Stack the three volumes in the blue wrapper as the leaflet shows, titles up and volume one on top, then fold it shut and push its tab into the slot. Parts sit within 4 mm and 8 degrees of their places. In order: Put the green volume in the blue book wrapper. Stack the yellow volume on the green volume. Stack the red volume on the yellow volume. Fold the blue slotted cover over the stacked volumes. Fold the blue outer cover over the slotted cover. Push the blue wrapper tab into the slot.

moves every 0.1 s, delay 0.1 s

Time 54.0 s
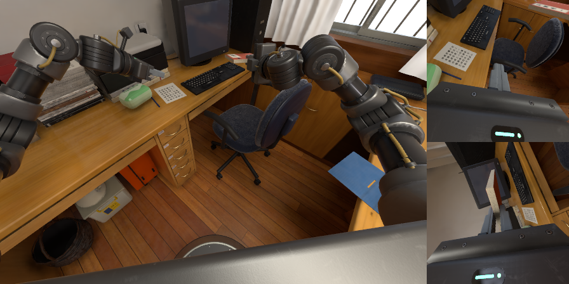C551 R529563398475527593504596473011e607569323 L449575392553557562576500435000e382562305

R502499499 B492498451
L501499499 B490498444
L501499500 B489499437
R501499499 B488499430
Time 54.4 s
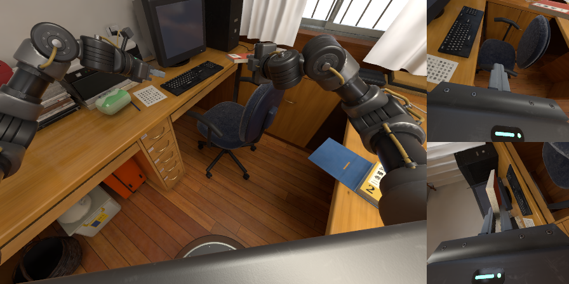C551 R530563398475527593503596473011e606569324 L449575392553557562576500435000e381562304

B487499423
B486499418
L501499499 B485499412
R501499498 B484499410
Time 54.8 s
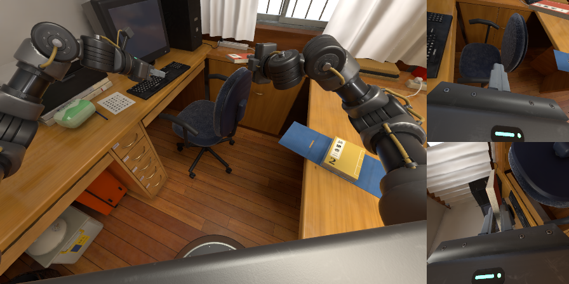C551 R530563398475527593503596473011e606569324 L449575393553557562576500435000e381562304

B483500407
B483500405
R501498499 B484500407
B483500408
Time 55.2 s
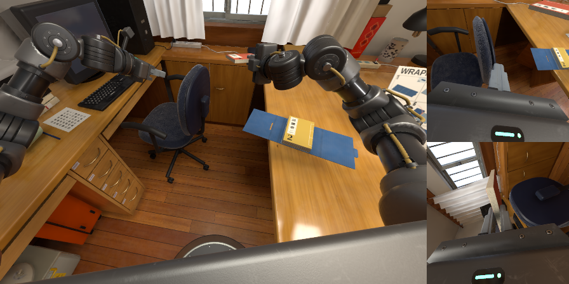C551 R530563398475527593503596473011e610569320 L450575393553557562576500435000e384562307

B483500410
B484499412
B486499417
R499500500 B486499421
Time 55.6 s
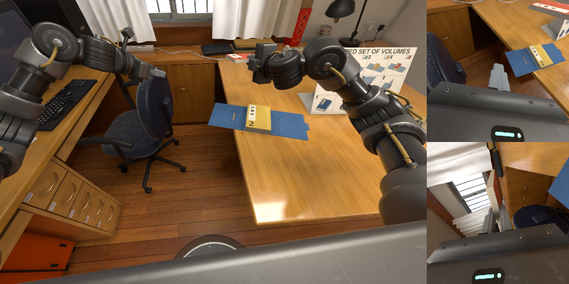C551 R530563398475527593503596473011e606569324 L449575393553557562576500435000e381562305

L499500500 B487499427
B488499433
L499499499 B489499440
R499499500 B491499449
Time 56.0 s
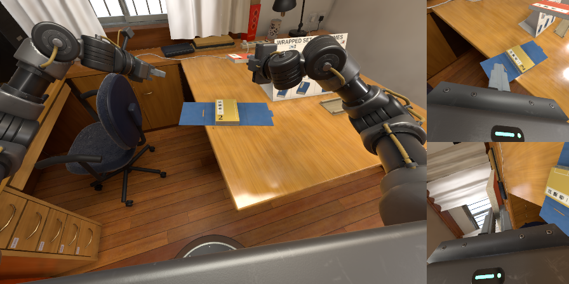C551 R530563398475527593503596473011e609569321 L449575393553557562576500435000e383562307

R498499500 L498500500 B492499457
R498499500 L498500500 B494499467
B496499476
L499500499 B498499486
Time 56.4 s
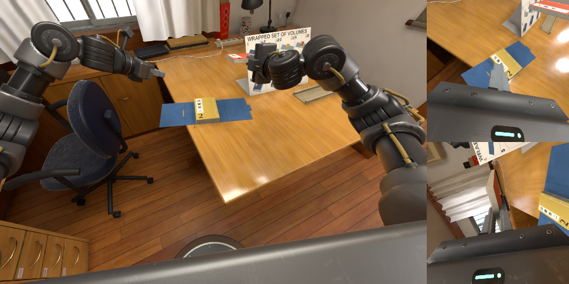C551 R530563398475527593503596473011e606569324 L449575393553557562576500435000e381562304

R498500500 L498500499
hold
hold
L500500500
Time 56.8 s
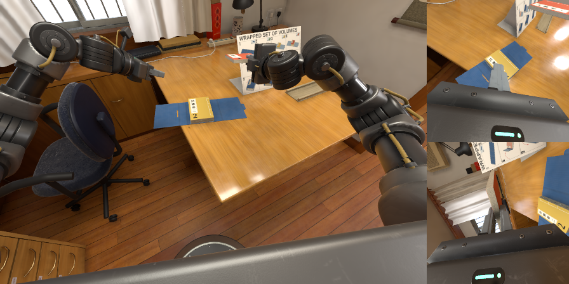C551 R529563398475527593503596473011e606569325 L449575392553557562576500435000e381562304

hold
hold
hold
R485513498 L499510499 B500500500
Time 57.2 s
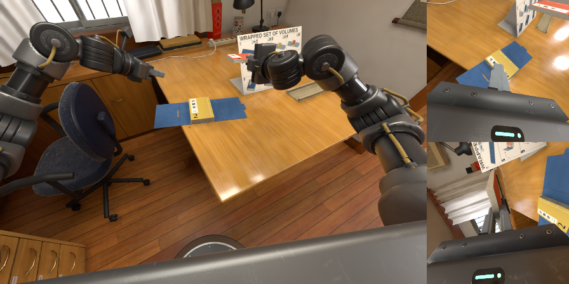C551 R529563398475527593503596473011e606569325 L449575392553557562576500435000e381562304

R471527497500500500500 L498521498
R461538497499499500500 L497529497
R461537498 L497528498
R462536496500499500500e485513502 L498527497
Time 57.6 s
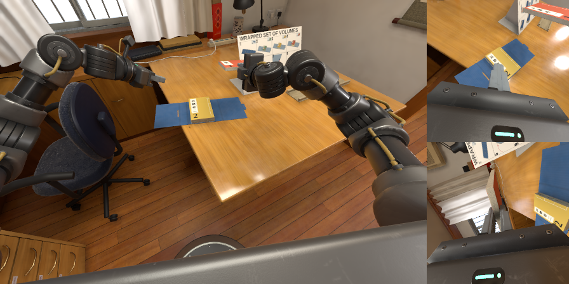C551 R520572398475528593504596472011e600576326 L448582392553557562576500435000e380566303

R463535495e486503505 L499526497
R463536496500499500500e483499507 L498528497
R463536496e479495509 L497528497
R464538497e474493511 L497528497
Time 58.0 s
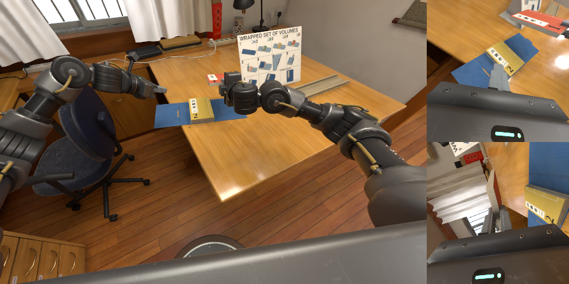C551 R505587396474529592504596471011e593579327 L447593391553557562576500435000e378573300

R465537496500499500500e471493511 L498526497
R466536497e467496510 L499516498500501500500
R468534497499499500500e467498508
R474530497 L500500500
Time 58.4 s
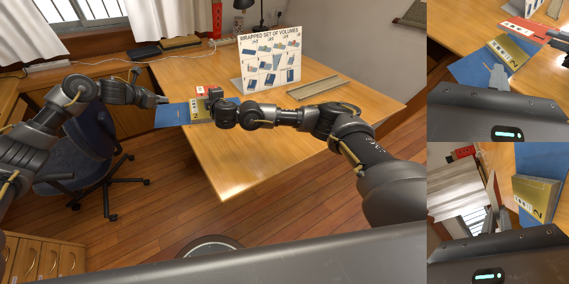C551 R493600395473529592504596471011e582577331 L447602390553557562576500435000e377579297

R482524498
R491514498
hold
hold
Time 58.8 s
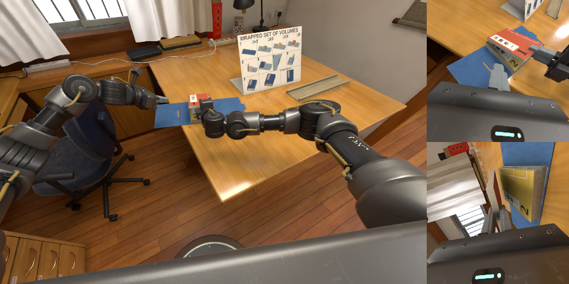C551 R483612395473530591505595470011e573578333 L447603390554557562576500435000e378579297

R500499500
hold
R500503501
R502508501501499500500
R502509501
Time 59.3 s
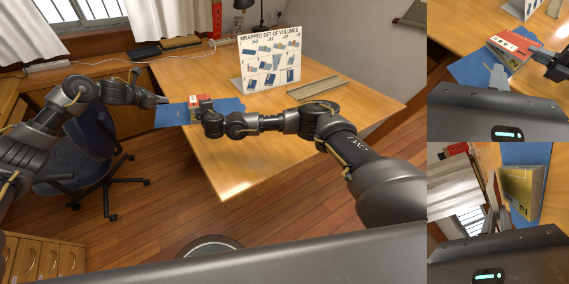C551 R483612395473531591505595470011e573578333 L447603390554557562576500435000e378579297

R502506501
R500502500500500500540
R500501499500500500540
R500500499500500500540
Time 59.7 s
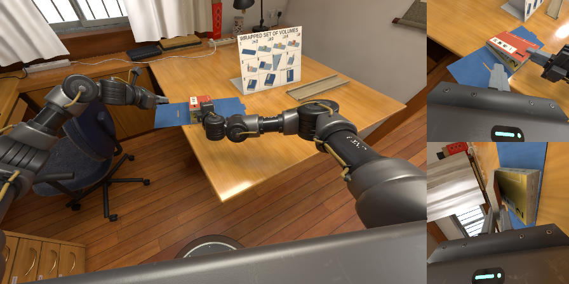C551 R484615395472530591505595470011e573578333 L447603390554557562576500435000e377579297

R500500500500500500540
hold
hold
hold
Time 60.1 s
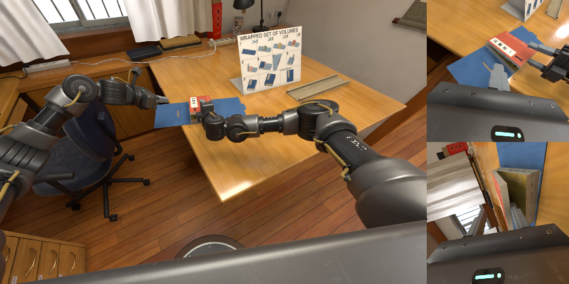C551 R484615395472530591505595470055e573578333 L447603390554557562576500435000e377579297

hold
R499502500497500499500
R498505501490500498500
R499507501485500498500
